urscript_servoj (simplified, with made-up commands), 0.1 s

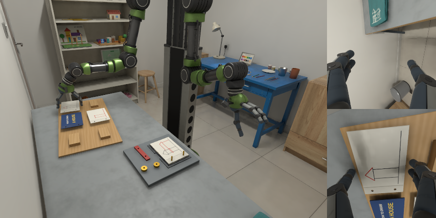R joints 14 8 84 -9 -53 -167, 568 -353 39, 0 0 -100, -91 41 0, 122, tips 0 -70 145, 12 69 146, -12 69 146. L joints 67 -4 119 0 -101 -1, 269 663 199, 33 75 -58, -24 -53 -81, 120, tips 0 69 146, 12 -68 147, -12 -68 147. Torso joints 689. Base. Camera 995 855 611, -66 -60 -46, -68 73 2
right: servoj([0.2376, 0.1445, 1.4722, -0.1512, -0.9331, -2.9083])
right: rq_move(9)
right: set_thumb([0.000, -0.070, 0.145])
right: set_index([0.012, 0.069, 0.146])
right: set_middle([-0.012, 0.069, 0.146])
left: servoj([1.1774, -0.0659, 2.0784, 0.0070, -1.7573, -0.0217])
left: rq_move(12)
left: set_thumb([0.000, 0.069, 0.146])
left: set_index([0.012, -0.068, 0.147])
left: set_middle([-0.012, -0.068, 0.147])
set_torso([0.689])
set_base([0.000, 0.000, 0.0000])

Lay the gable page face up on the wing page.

right: servoj([0.2374, 0.1454, 1.4598, -0.1532, -0.9204, -2.9053])
right: rq_move(10)
right: set_index([0.012, 0.069, 0.147])
set_base([0.000, 0.000, -0.0001])
